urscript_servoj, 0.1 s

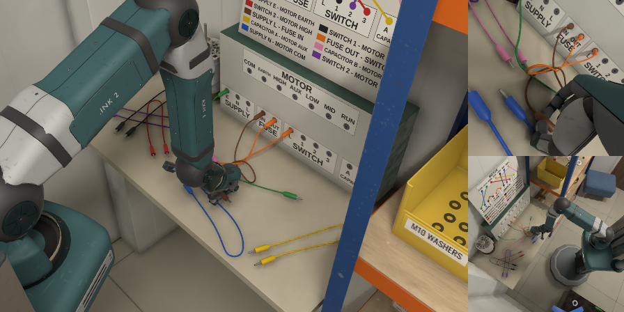R joints 21 64 115 -37 4, 514 -158 797, 2 4 -100, 91 -41 1, 1, tips 19 33 107, 19 54 109, 6 45 63. Torso joints 759. Base. Camera -258 -393 1717, 69 19 -70, 27 -96 1
servoj([0.3722, 1.1194, 2.0068, -0.6391, 0.0692])
rq_move(252)
set_thumb([0.019, 0.033, 0.107])
set_index([0.019, 0.054, 0.109])
set_middle([0.006, 0.045, 0.063])
set_torso([0.759])
set_base([0.000, 0.000, 0.0000])

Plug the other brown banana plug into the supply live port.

servoj([0.3584, 1.1201, 1.9999, -0.6326, -0.1661])
rq_move(255)
set_thumb([0.018, 0.037, 0.104])
set_index([0.020, 0.044, 0.104])
set_base([0.000, 0.000, -0.0002])
